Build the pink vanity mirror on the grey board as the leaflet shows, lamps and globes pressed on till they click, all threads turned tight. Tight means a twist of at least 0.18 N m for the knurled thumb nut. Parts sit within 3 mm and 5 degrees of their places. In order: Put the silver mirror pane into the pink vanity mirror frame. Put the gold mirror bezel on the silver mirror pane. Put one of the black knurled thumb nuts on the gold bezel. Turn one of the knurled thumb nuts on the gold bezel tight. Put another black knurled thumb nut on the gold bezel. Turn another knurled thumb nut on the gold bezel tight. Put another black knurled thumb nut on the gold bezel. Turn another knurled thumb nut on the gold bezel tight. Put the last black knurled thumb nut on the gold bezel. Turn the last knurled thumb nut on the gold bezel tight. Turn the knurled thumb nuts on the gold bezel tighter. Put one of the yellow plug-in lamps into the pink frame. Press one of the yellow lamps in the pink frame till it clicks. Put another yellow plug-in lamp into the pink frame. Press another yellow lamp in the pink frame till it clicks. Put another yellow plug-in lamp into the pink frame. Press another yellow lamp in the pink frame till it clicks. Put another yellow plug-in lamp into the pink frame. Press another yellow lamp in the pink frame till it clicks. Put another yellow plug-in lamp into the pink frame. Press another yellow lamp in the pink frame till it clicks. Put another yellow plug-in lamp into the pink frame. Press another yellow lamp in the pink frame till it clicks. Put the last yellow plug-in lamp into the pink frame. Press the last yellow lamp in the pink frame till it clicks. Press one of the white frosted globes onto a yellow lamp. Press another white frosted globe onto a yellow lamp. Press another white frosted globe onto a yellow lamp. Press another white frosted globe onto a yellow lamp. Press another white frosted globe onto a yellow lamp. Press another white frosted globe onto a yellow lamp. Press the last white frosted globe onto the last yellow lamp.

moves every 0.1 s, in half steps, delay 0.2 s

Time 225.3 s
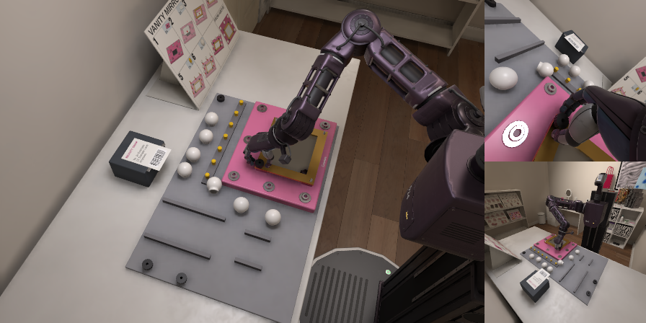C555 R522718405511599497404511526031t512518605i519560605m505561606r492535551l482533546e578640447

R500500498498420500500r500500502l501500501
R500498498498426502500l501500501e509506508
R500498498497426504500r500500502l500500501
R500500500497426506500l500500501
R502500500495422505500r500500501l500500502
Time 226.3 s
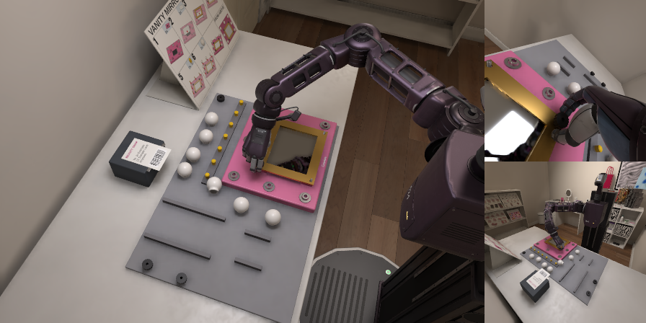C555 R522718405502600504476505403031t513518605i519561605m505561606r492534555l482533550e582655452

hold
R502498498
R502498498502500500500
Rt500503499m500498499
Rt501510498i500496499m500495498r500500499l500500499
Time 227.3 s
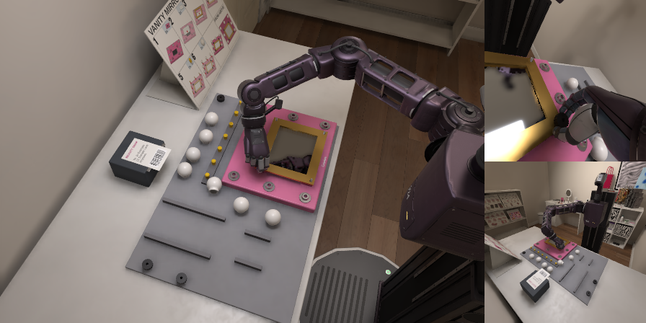C555 R522718405500600500521500402023t513522604i519557605m505556605r492534556l483533550e575659447

Rt500504499i500498499m500497499
Rt501518495i499493498m499490497r500500498l500500499
Rt503529489i498487495m499485494l500500498
R500500498502514500500t503526491r500500497
R500500498502554500500l500500498
R502498498502592500500i499487496r500500498l500500498
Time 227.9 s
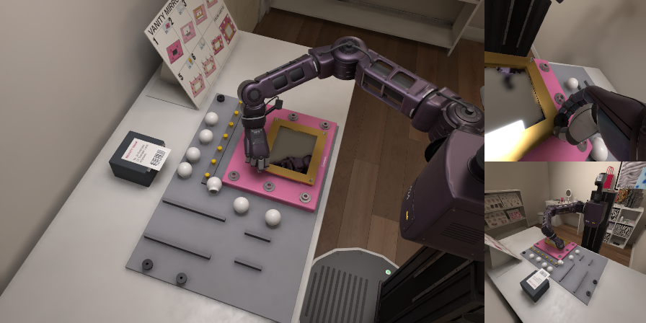C555 R522718405500600500521500402019t512523604i520555605m505554605r492534555l483533549e575659447

R502500500500606500500t503527489i498486495m500487494r500500498
R502500498500602502500t503531486i498484494m500484493r500500498l500500498e546440527
R502498498500586502500t504533484i497482493m500483492r500500498
R503498496498570502500m499483492r500500498l500500498
R503500496498560500500m498482491r500500498e503456494
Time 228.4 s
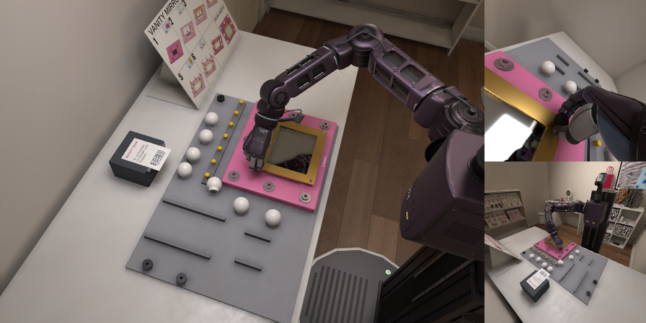C555 R522718405501600501458501409018t513524604i520554605m505554605r492534552l482533547e587653455

R505500495500560498500r500500498l500501498e507494503
R505500495500570498500e514542515
R503500496500578500500
R501500496502588502500t508533484r499501499l500501499
R501500496502600500500e461526479
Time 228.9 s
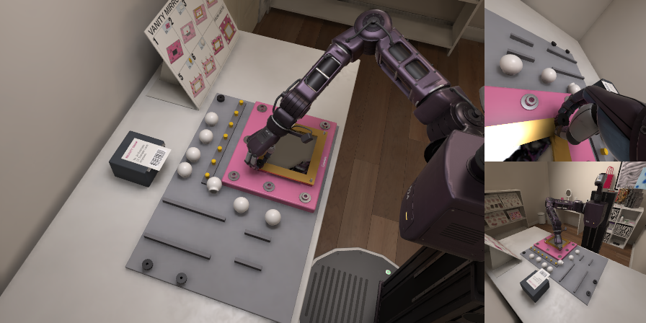C555 R523718405501600500409501458017t510524604i520554605m506555605r492534549l482534544e589647456

R501498496502610500500e438506460
R501500494502614500500e418474436
R499500494502604500500r500501499e415440419
R499498494502588500500e427426413
R501498496502572500500e444436420
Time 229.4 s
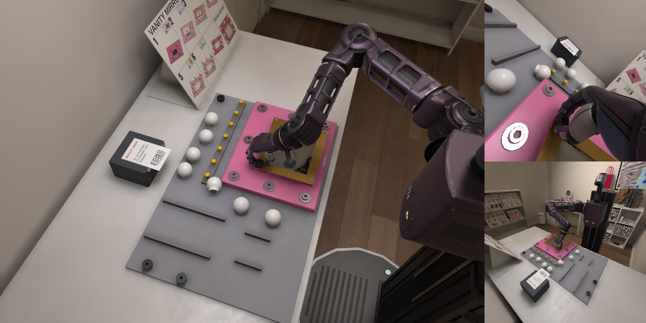C555 R522718405500600499411501546018t512524604i520554605m506555605r491535548l482535543e578651448

R501498496502554498500e461456436
R499498496502544498500e471470448
R499498496502542500500e476476453
R499498496500542500500e479480458
R499498496500540498500e482480456
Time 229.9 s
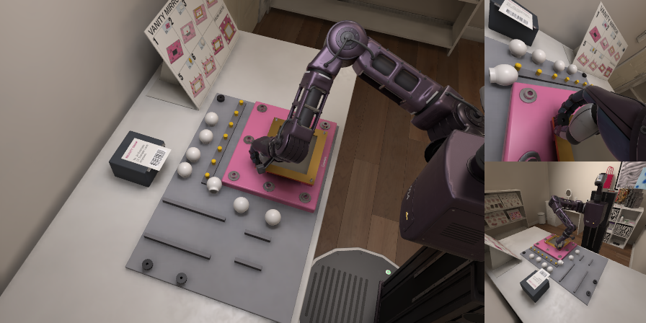C555 R522718405500600499453501588018t511524604i520554605m506555605r491536547l482535543e565637431

R499498496500532498500t509533483m498481490r500501500e485482461
R499498494502518500500
hold
R501498496500502500500t507532484m504484492
R498498498i497480492m505486493
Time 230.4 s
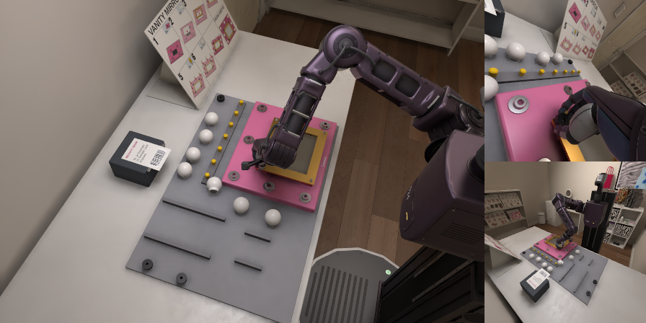C555 R522718404500600500481500598016t512525604i520554605m500553604r491536547l482535543e561633421

R498498498500508500500e498496491
R497498495500522500500e492492476
R495498495500526498500
Re493496482
R495498495500504500500
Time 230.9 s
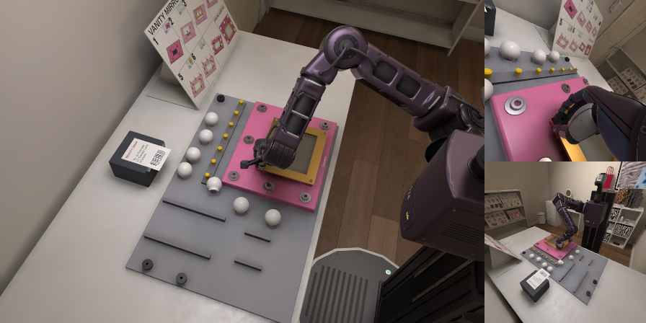C555 R523718405500600499489501599016t514525604i520556605m504552604r492536547l482535543e560632420

hold
hold
R498500498
hold
hold
hold
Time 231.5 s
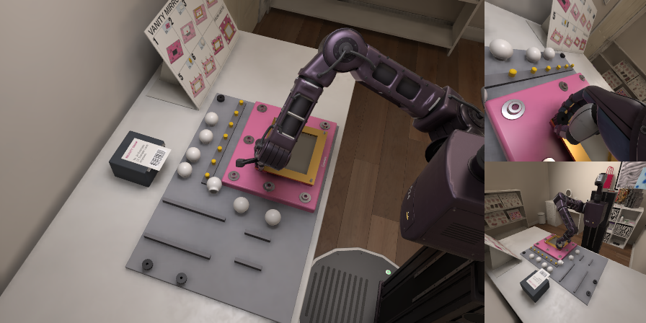C555 R523718405500600499495501600016t512525604i520555605m504553604r492536547l482535543e559631418

R500500498
hold
hold
hold
R500500498t506531485
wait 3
Rt505527488i497482493m501486494
Rt502512497i499492498m501494498
Rt500499500i500501500m499500500
Rt500498500i500503500m499503500
Rt500496500i500505500m499505500
Rt500494500i499507500m500508500r500498502l500499503
Rt500494500i499505500m501508500r500499503
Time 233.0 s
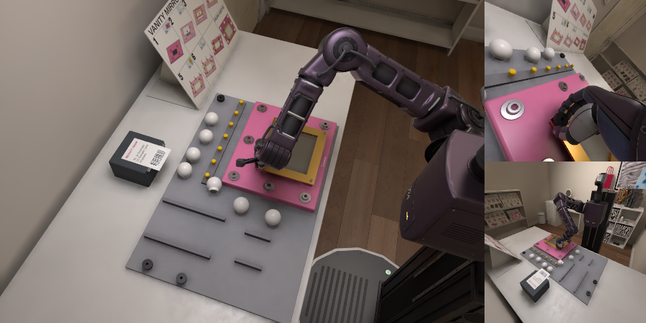C555 R523718405500600499495501600021t513522604i521557605m504554605r492536547l482535543e560631418

Rt500497500i499501500m501503500r500498506l500498505
Rr500500504
Ri500498500r500500502l500500502
Rt500501500r500500502l501500501
Rl501500501
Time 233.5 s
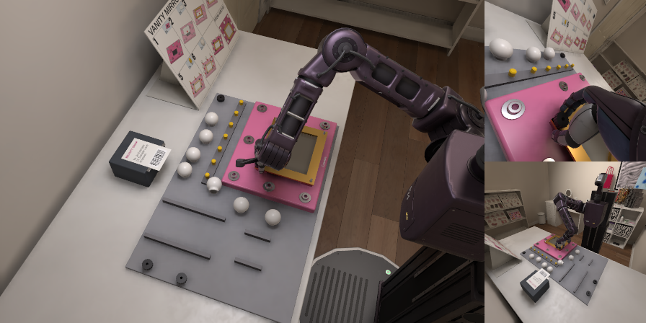C555 R523718405500600499495501600033t512517604i520562605m505562605r492534552l481533548e559631418

hold
Rt500499500i500501500m501501500r500500502l500500501
R499496496502488500500l500500501
R493496495504472501500
R495496495504464501500
R499498496504462501500
R503498496504462503500
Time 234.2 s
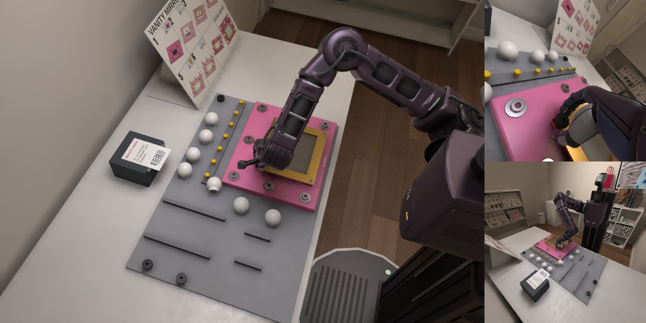C555 R522718404500600501486499599033t512517604i520562605m506562605r492534555l482533550e560630418

R502498498504462503500
R502500498504462501500e510498520
R502500498504462501500e513506529
R503500496504462503500
R503500496503462505500
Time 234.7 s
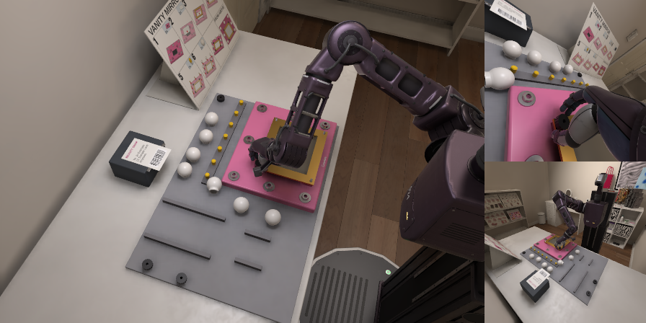C555 R522718404498600503456496590033t512517604i520562605m506562605r492534555l482533550e562628421

R502498498504462503500
R502498498502462502500
R502500498502462502500e522516545
R502500498501462504500e528530558
R502500498501462504500e533540563
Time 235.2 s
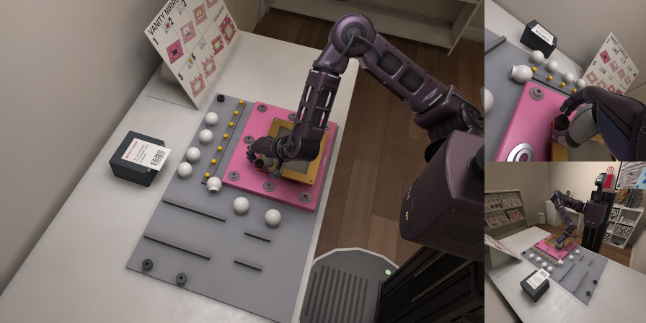C555 R522718404494600505425492566033t512516604i520562605m506562605r492534556l482533550e566628428

R502498498501462504500e537540562
R502500498501462504500e540542558
R502500498501462504500e543542555
R502500500501462504500e544540549
R502498500501462504500e547540545
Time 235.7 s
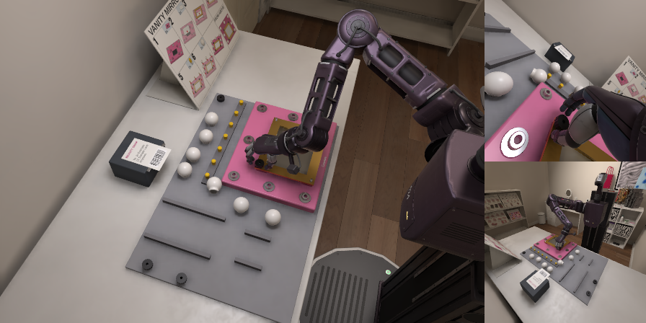C555 R522718404489599504407489536033t512516604i520562605m506562605r492534556l482533550e575638443

R502500498501462504500e549540544
R502500498499462504500e550538540
R502500500499462504500
R500500500499462506500
R500500500499462504500
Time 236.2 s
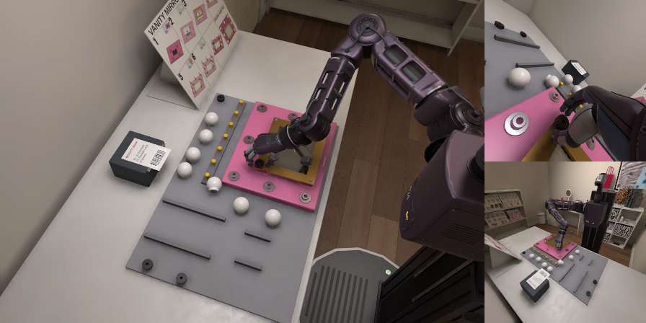C555 R522718404485599500401485502033t513517604i520562605m506562605r492534556l482533550e586648454

R502500500499462504500e528502515
R502500502499462504500
R500500500497462504500
R498502500497462504500t499499501
R498502500497462504500
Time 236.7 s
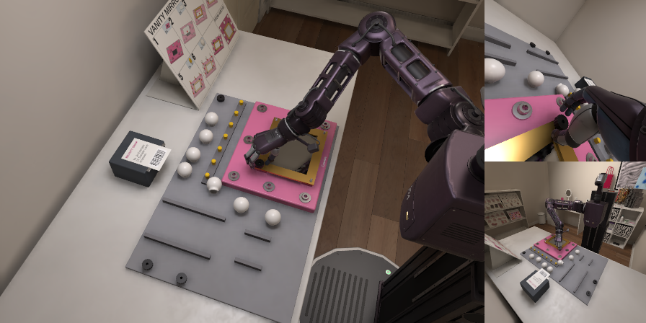C555 R522718404482598494407481468032t513517604i520562605m506562605r492534556l482533550e593648458

R500502500497462504500
R498502502497462504500t497498500
R498502502497464504500t497497500e479476482
R498504502500466502500
R502504502500466500500t497497500e487506494
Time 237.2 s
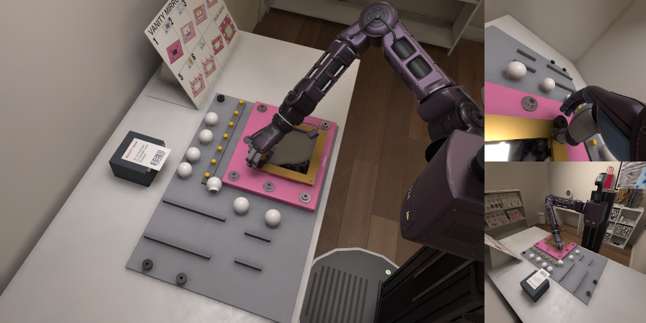C555 R522717404482597485425477438031t514518605i520562605m506562605r492534556l482533550e590639454

R498504500498464502500
R500504500498470502500e492520501
Rt497496500
R498504500500496500500
Rt497495500
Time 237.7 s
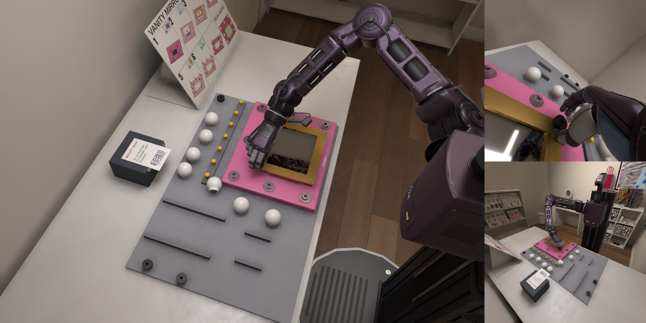C555 R522717405486597478448474419031t513518604i520562605m506562605r492534556l482533550e586639452

hold
R500504498t500501500i500498500m500499500
Rt501513498i500493499m499494499r500500498l500500499
R500506500t502522494i499489497m499490497l501500498e505514507
Rt504532487i498484495m499485494r500500497
